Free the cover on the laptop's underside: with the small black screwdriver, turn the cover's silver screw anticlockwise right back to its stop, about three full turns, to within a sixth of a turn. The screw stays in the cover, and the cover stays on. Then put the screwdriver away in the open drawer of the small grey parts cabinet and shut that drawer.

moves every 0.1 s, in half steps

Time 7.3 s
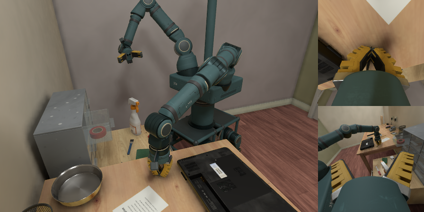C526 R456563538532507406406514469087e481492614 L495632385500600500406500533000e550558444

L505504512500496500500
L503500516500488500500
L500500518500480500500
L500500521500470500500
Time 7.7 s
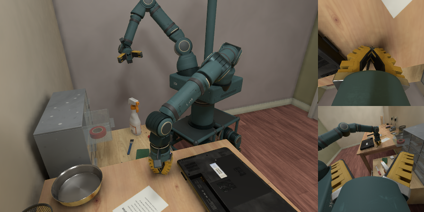C526 R456563538532507406406514469087e481492614 L495632388500600500403500526000e552554443

L500500521500464500500
L498500523500462500500
L498500523500464500500
L498500523500462500500
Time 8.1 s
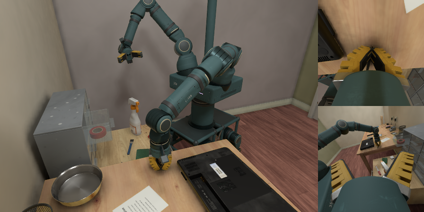C526 R456563538532507406406514469087e481492614 L495632393500600500400500496000e553549443

L500500521500462500500
L498500520500468500500
L497500521500474500500e506486500
L495500522500484500500
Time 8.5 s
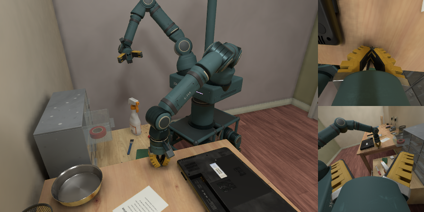C526 R456563538532507406406514469087e481492614 L494632397500600500403500474000e553545444

L497500518501492502500
L496500514
L498500507
L498496501
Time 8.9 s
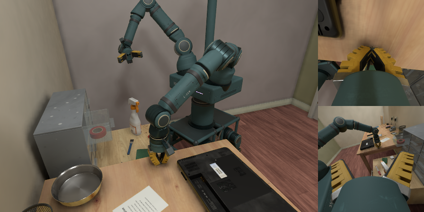C526 R456563538532507406406514469087e481492614 L494632400500600500404500472000e554543444

L500492500499500498500
L498486501493500498500
L500484503486500496524
L498482507479500494500
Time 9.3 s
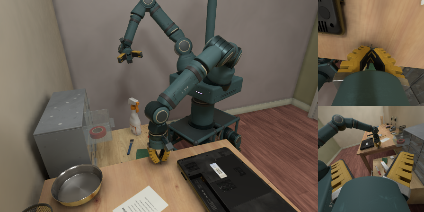C526 R456563538532507406406514469087e481492614 L494629400502600493404500472000e553539445

L498484510472500492500
L496486514467500489500
L494490515465500490500
L493494519465500490500
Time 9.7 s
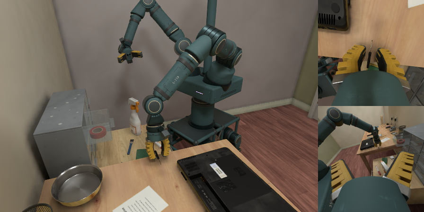C526 R456563538532507406406514469087e481492614 L493627403508595470404500472026e547530452

L492498522465500490500
L492500525465500490500
L492502525465500490500
L492502525464500488500
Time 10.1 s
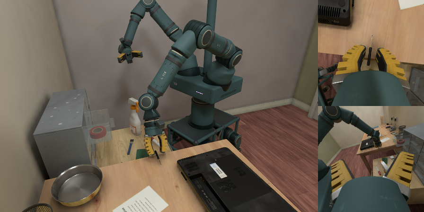C526 R456563538532507406406514469087e481492614 L492627408514586450404500472026e536525462

L492502525466498487500
L493502526467498489500
L493502526465500490500
L494502524467500491500
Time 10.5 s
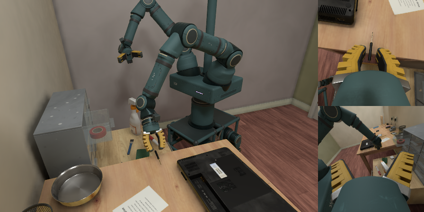C526 R456563538532507406406514469087e481492614 L490627413521569431404500472026e524527474

L492502522469500492500
L494502515478500492500
L496502511486500496500
L498500504493500498500
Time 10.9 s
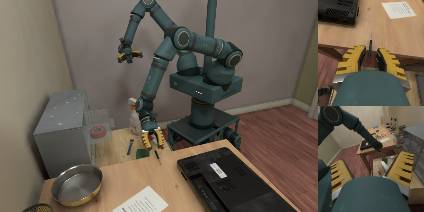C526 R456563538532507406406514469087e481492614 L489627417523555420404500472026e517530482

hold
hold
hold
L502506499
L503512497
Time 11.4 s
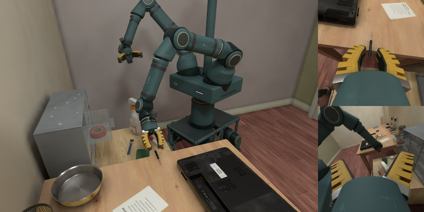C526 R456563538532507406406514469087e481492614 L489628417524554419404500472026e517531482

L503520495
L502524493
L502522490
L502516490
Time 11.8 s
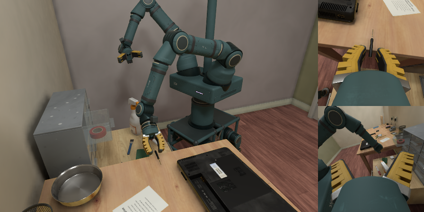C526 R456563538532507406406514469087e481492614 L489632415524554419404500472026e516535481

L504510492
hold
L500502497
L500500500500500500474
L500500500
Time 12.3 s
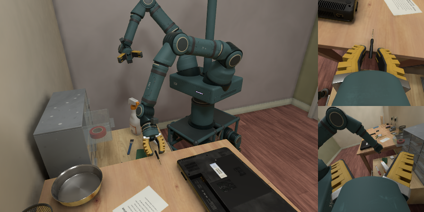C526 R456563538532507406406514469087e481492614 L490633414524554419404500472026e516536481

hold
hold
hold
hold
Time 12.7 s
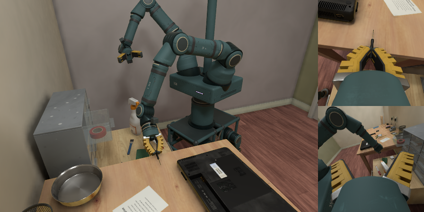C526 R456563538532507406406514469087e481492614 L490633414524554419404500472001e516536481

hold
L502498499
L500490497
L500478494
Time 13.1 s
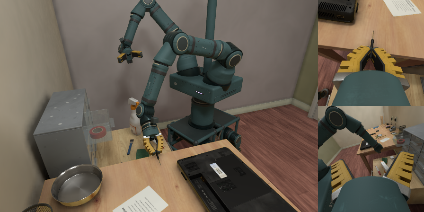C526 R456563538532507406406514469087e481492614 L490632414524554419404500472000e516535481

L502470493
L504462489
L504454483
L506452476
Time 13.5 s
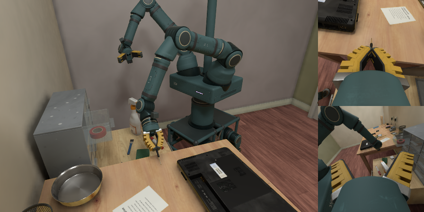C526 R456563538532507406406514469087e481492614 L490626412523554419404500472000e519529480

L508456475
L506468482
L504480489
L502490493
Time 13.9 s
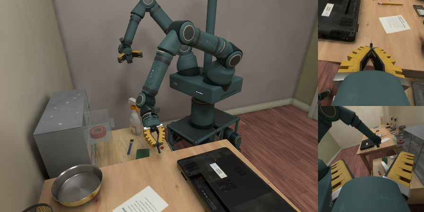C526 R456563538532507406406514469087e481492614 L492617408524555420404500472000e522524479

hold
hold
hold
L504498499504500502500
L509494498511502504500
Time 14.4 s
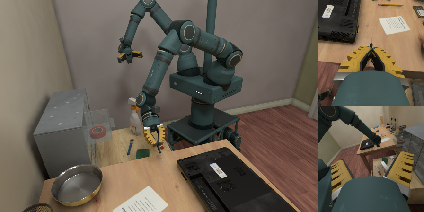C526 R456563538532507406406514469087e481492614 L492617407523555420404500472000e523524479

L522486495521502506500
L533480493531502505500
L548472488538504505500
L560466484545508507500
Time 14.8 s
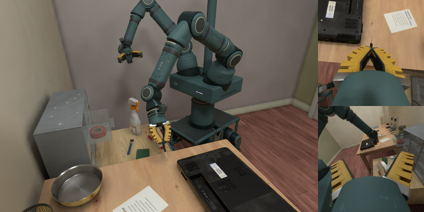C526 R456563538532507406406514469087e481492614 L499613406520571432403502474000e534514472

L571464482548512507500
L578466481548516504500
L584470479547522500500
L590476476544528500500
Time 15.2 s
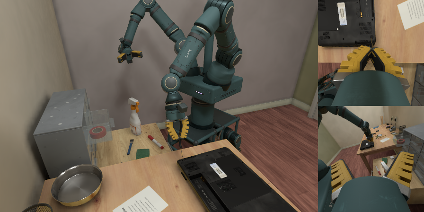C526 R456563538532507406406514469087e481492614 L515605402511590458401507487000e559505461

R500500500 L590486476541532499500
L593494477540538501500
L588504478537542500500
L581510479533542501500
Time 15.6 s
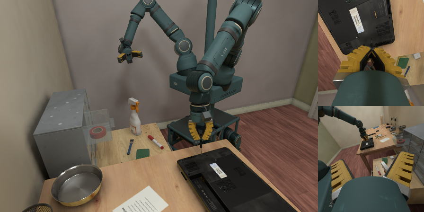C526 R456563538532507406406514469087e481492614 L534604397504599484401506515000e580506454

L568512482525538502500
L554512486520532502500
L536510493514522501500
L522508495508514501500
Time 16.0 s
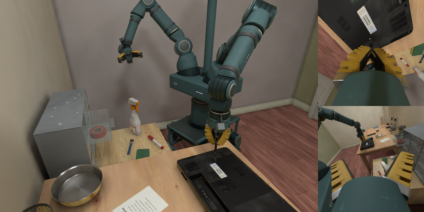C526 R456563538532507406406514469087e481492614 L546606394500600499407501538000e590510449

L510504497
hold
L500500500500500500500
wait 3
L498500501
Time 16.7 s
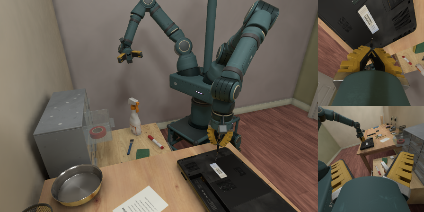C526 R456563538532507406406514469087e481492614 L547607393500600500409500540000e591511449

hold
L498500501
hold
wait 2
L500502503
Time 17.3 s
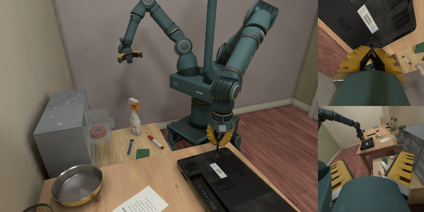C526 R456563538532507406406514469087e481492614 L547607394500600500409500540000e590511449

L500504503
L501508504
L501510504
L500510503
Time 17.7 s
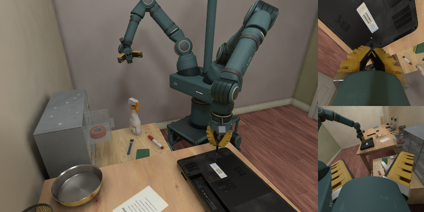C526 R456563538532507406406514469087e481492614 L547608394500600500409500540000e590511449

L499508498
L498510494
L497512490
L495512491
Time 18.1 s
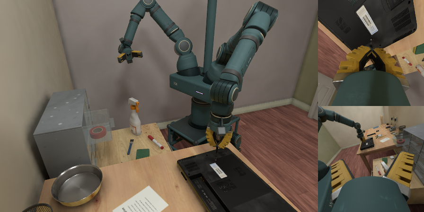C526 R456563538532507406406514469087e481492614 L546608393500600500408500540000e590512448

L496512493
hold
hold
hold
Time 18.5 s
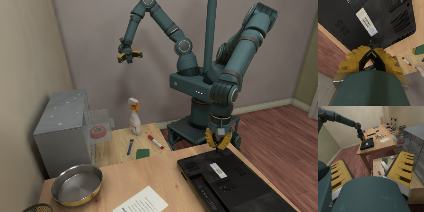C526 R456563538532507406406514469087e481492614 L546609392500600500408500540000e589513447

L501510502500492500500
L501510502500480500500
L500510500502468499500
L500510500502456499500
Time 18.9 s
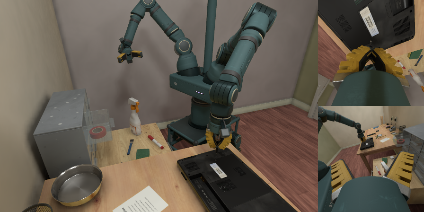C526 R456563538532507406406514469087e481492614 L546609392500600500404500528000e589513448

L500510500500438500500
L501508502500422500500
L501508502501406502500
L500508500503396500500
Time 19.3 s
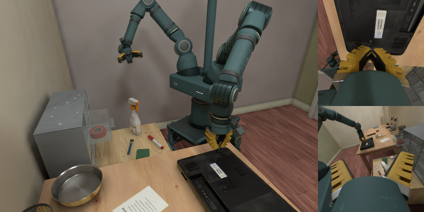C526 R456563538532507406406514469087e481492614 L546609392500600499403499475000e585511449

L500508500502390499500
L500508500502390499500
L500508500500390500500
L500508500500388500500
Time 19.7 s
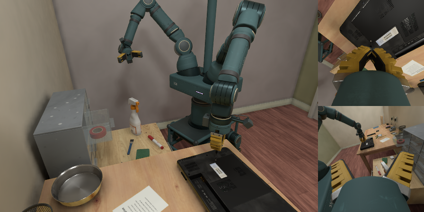C526 R456563538532507406406514469087e481492614 L546609392500600500460499408000e580510451

L501508502502390499500
L501508502502390499500
L500508500500390500500
L498508501500390500500
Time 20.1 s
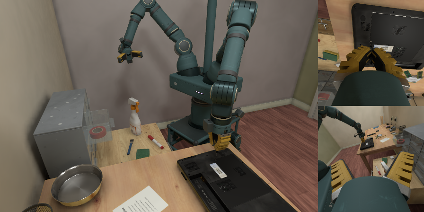C526 R456563538532507406406514469087e481492614 L546609392500600500537500407000e574508453

L498508501500388500500
L500508500502388499500
L500508500502388499500
L500508500500390500500
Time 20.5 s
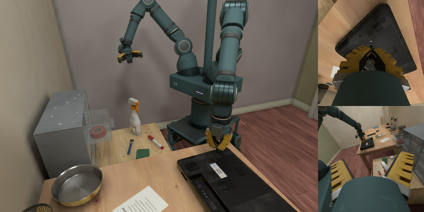C526 R456563538532507406406514469087e481492614 L546609392500600500593500463000e568508455

L498506501500388500500
L500506503500388500500
L500506500500388500500
L500506500500388500500
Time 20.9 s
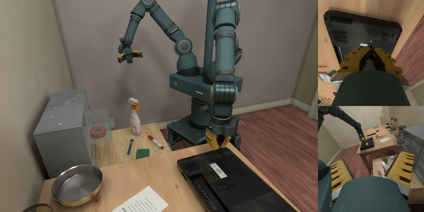C526 R456563538532507406406514469087e481492614 L546609392500600499591500542000e561508457

L500508500501388502500
L498506501500392500500
L498506501500388500500
L498506501500390500500
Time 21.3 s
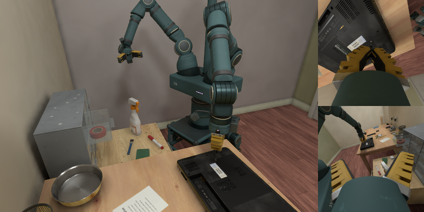C526 R456563538532507406406514469087e481492614 L546609392500600499534501594000e554510460

L501506502503390500500
L500506500503388500500
L498506501500390500500
L498506501499390498500e455524515
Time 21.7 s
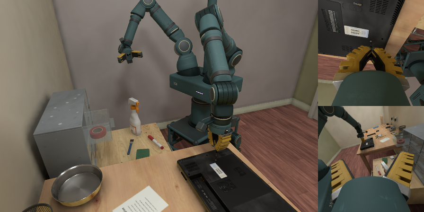C526 R456563538532507406406514469087e481492614 L546609392500600500455500589000e547513462

L500506500500390500500
L499506498500392500500
L498506501500406500500
L498506501500422500500
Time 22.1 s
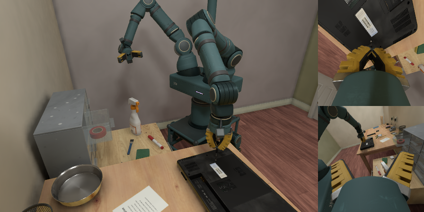C526 R456563538532507406406514469087e481492614 L546609392500600499407500537000e539517465

L498506501500454500500
L500506500502484499500
L500506500
hold
L498504501
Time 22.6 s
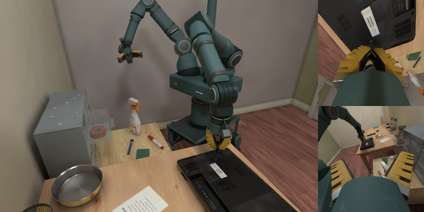C526 R456563538532507406406514469087e481492614 L546609392500600500403500524000e538518465

L498498501
L500492500500502500500
L500492497500516500500
L499496496501536502500
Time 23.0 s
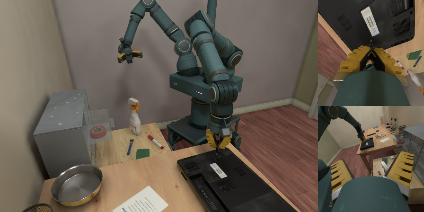C526 R456563538532507406406514469087e481492614 L546608392501600500404501528000e538518465

L499500496501566502500
L499500498500594500500
L500498500498606501500
L500500500500608500500
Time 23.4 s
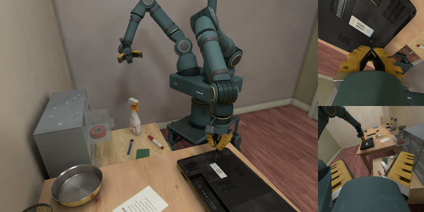C526 R456563538532507406406514469087e481492614 L546608392500600500438500578000e544514463

L500500500500610500500
L500500500500610500500
L500500500500610500500
L500500500500610500500
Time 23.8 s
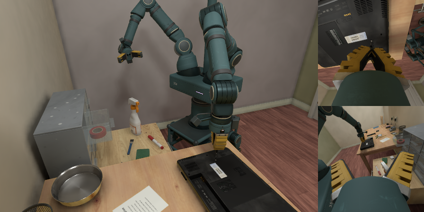C526 R456563538532507406406514469087e481492614 L546608392500600500514500599000e551511461

L500500500500608500500e529490491
L500498500500610500500
L500500500500610500500
L502500499500612500500
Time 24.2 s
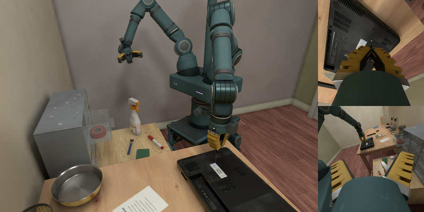C526 R456563538532507406406514469087e481492614 L546608392500600500581500559000e558509458

L500500500500610500500
L500500500500608500500
L498500501500608500500
L500500500500612500500
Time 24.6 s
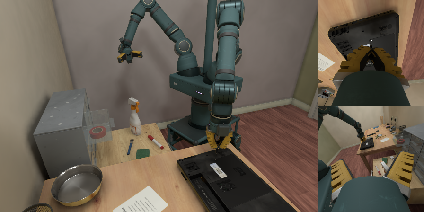C526 R456563538532507406406514469087e481492614 L546608392500600500598500482000e566508456

L500500500500610500500
L500500500500610500500
L500500500500610500500
L500500500500612500500
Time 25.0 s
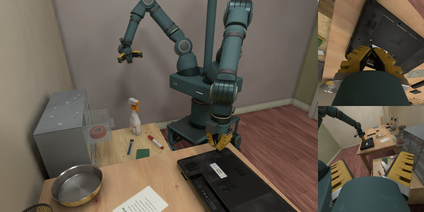C526 R456563538532507406406514469087e481492614 L546608392500600500556500417000e572508454

L500500500500610500500
L500500500500608500500
L500500500500608500500
L500500500500612500500
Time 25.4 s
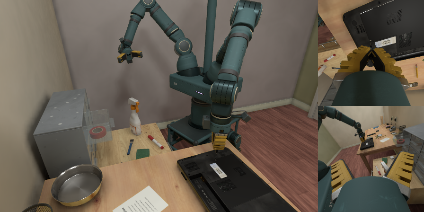C526 R456563538532507406406514469087e481492614 L546608392500600500479500402000e579509451

L500500500500610500500
L500500500500610500500
L500500500500612500500
L500500500500610500500
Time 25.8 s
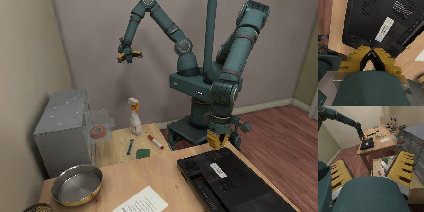C526 R456563538532507406406514469087e481492614 L546608392500600500414500448000e584511449

L500500500500608500500
L500500500500606500500
L500500500500596500500
L500500500500578500500
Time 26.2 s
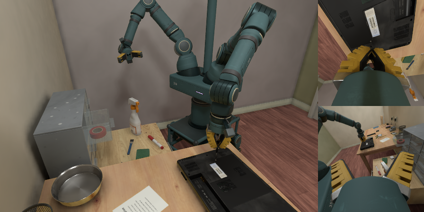C526 R456563538532507406406514469087e481492614 L546608392500600500402500521000e589513448

L500500500500546500500
L500502500500516500500
hold
L500500500500500500500
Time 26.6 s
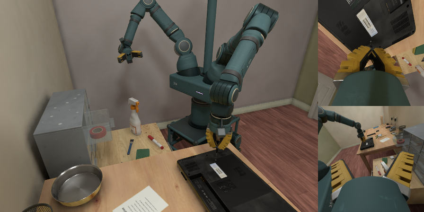C526 R456563538532507406406514469087e481492614 L546608392500600500409500541000e590513447

hold
L500500503
hold
L500504503
L503506503
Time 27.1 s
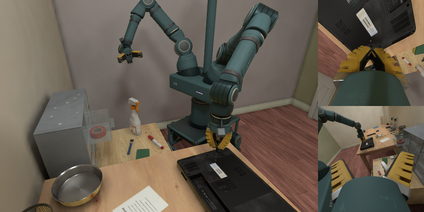C526 R456563538532507406406514469087e481492614 L546608392500600500409500540000e590513447

L503506503
L501506502500498500500
L498508501500490500500
L499510498500474500500
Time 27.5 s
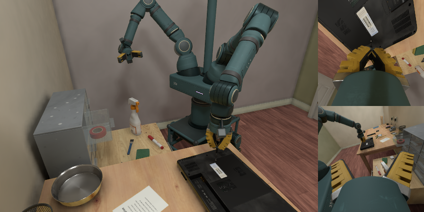C526 R456563538532507406406514469087e481492614 L546609393500600500408500539000e590513447

L500510497500440500500
L502508499502408499500
L500508500502390499500e468490509
L500508500500386500500
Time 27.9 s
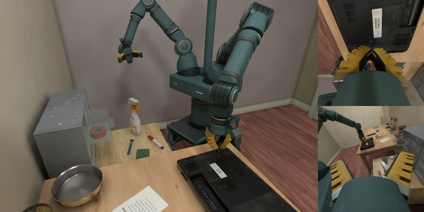C526 R456563538532507406406514469087e481492614 L546610392500600500402500480000e585512448

L500508500500388500500
L501506502500390500500
L500506500500386500500
L500508500500388500500
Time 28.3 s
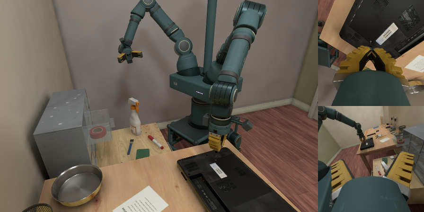C526 R456563538532507406406514469087e481492614 L546610392500600499446499416000e580510450

L501508502503388500500
L501508502503386500500
L500506500500386500500
L500506500500388500500
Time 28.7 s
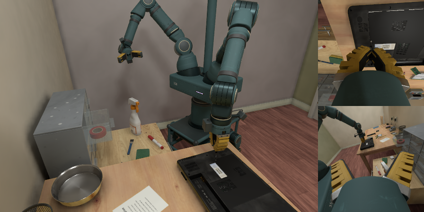C526 R456563538532507406406514469087e481492614 L546610392500600500514500401000e574509452

L500506500500388500500
L503508500502386499500
L501508502502386499500
L500506500502388499500
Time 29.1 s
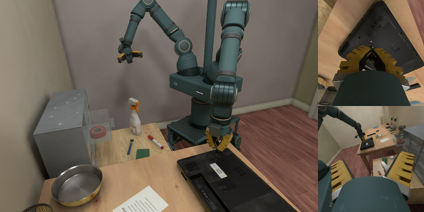C526 R456563538532507406406514469087e481492614 L546610392500600500581500442000e568508454

L500506500500386500500
L500506500500388500500
L501506502500386500500e458508512
L500506500500388500500
